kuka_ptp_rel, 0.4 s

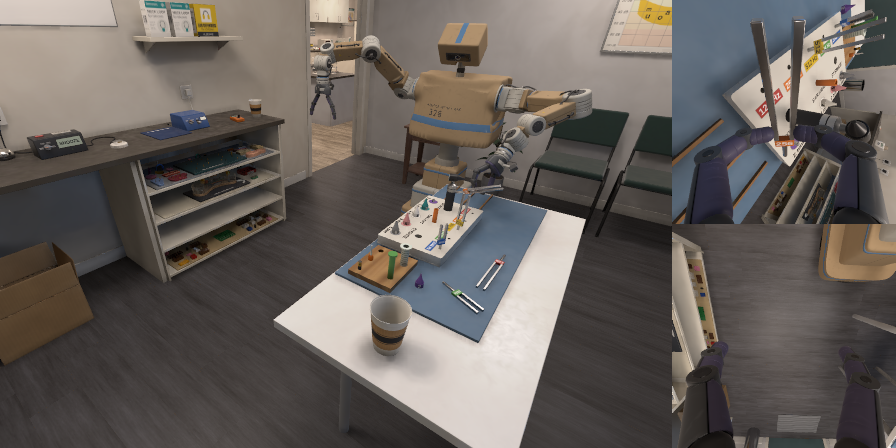R joints 138 14 124 67 65 57 100, 417 -526 252, 0 0 -100, 0 100 0, 126, tips 0 -74 146, 0 74 147. L joints 111 57 -123 105 -28 -13 -76, 556 309 120, 65 -27 -71, 61 -37 70, 19, tips 0 18 131, 0 -18 131. Torso joints 383. Base. Camera 1825 607 634, -70 -52 -49, -60 80 2

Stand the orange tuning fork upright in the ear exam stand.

R: PTP_REL {A1 -0.07, A2 -0.03, A3 -0.04, A4 0.04, A5 0.01, A6 -0.10, A7 -0.02}
L: PTP_REL {A1 -1.87, A2 1.04, A3 -0.30, A4 -9.14, A5 8.50, A6 8.37, A7 -39.23}
L: GRIP(4.9)
